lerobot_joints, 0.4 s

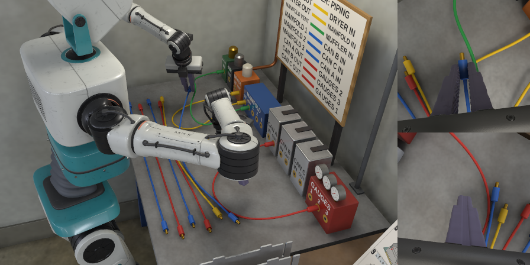R joints 99 57 -107 126 -106 96 -29, 394 -314 946, 13 -36 -92, -98 -16 -8, 0. L joints 100 36 -109 105 73 -84 122, 514 213 948, 29 26 -92, 76 -65 6, 14. Torso joints 392. Base. Camera -178 -1025 1815, 40 68 -61, 86 -51 0
{"right_j1.pos": 98.9, "right_j2.pos": 56.9, "right_j3.pos": -106.8, "right_j4.pos": 126.2, "right_j5.pos": -106.5, "right_j6.pos": 96.4, "right_j7.pos": -29.1, "right_grip.pos": 0, "left_j1.pos": 100.4, "left_j2.pos": 35.7, "left_j3.pos": -108.6, "left_j4.pos": 105.3, "left_j5.pos": 73.1, "left_j6.pos": -84.5, "left_j7.pos": 121.7, "left_grip.pos": 11, "t1.pos": 392.4, "forward.pos": 0.0, "left.pos": 0.0, "turn_left.pos": 0.0}

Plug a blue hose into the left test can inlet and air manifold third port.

{"right_j1.pos": 98.3, "right_j2.pos": 58.4, "right_j3.pos": -107.6, "right_j4.pos": 127.9, "right_j5.pos": -107.2, "right_j6.pos": 97.0, "right_j7.pos": -28.4, "right_grip.pos": 23, "left_j1.pos": 100.4, "left_j2.pos": 35.6, "left_j3.pos": -108.6, "left_j4.pos": 105.3, "left_j5.pos": 73.1, "left_j6.pos": -84.5, "left_j7.pos": 121.8, "left_grip.pos": 0, "t1.pos": 392.4, "forward.pos": 0.2, "left.pos": 0.1, "turn_left.pos": 0.0}
